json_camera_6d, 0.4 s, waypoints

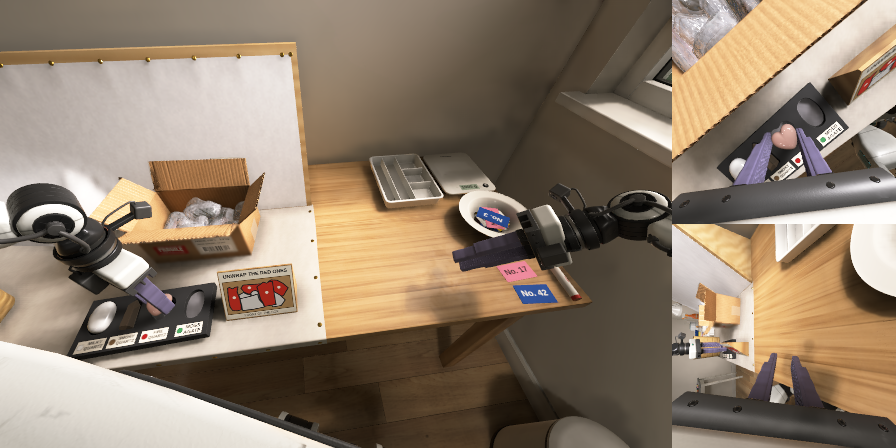R 266 77 524, -76 35 55, 63 58 51, 26. L -368 159 511, 0 67 74, 91 30 -27, 45. Base. Head 15 48. Camera 529, 0 -67 -74
{"right": {"position": [0.266, 0.077, 0.524], "rotation": [0.141, -0.735, 0.663, 0.633, 0.581, 0.511], "gripper": 0.026}, "left": {"position": [-0.368, 0.159, 0.511], "rotation": [0.405, -0.679, 0.613, 0.914, 0.301, -0.271], "gripper": 0.045}, "base": [0.000, 0.000, 0.000], "head": [0.261, 0.837]}

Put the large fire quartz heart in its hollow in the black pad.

{"right": {"position": [0.266, 0.077, 0.524], "rotation": [0.141, -0.736, 0.663, 0.633, 0.581, 0.511], "gripper": 0.026}, "left": {"position": [-0.369, 0.166, 0.519], "rotation": [0.405, -0.679, 0.612, 0.914, 0.301, -0.270], "gripper": 0.040}, "base": [0.000, 0.000, 0.000], "head": [0.261, 0.837]}
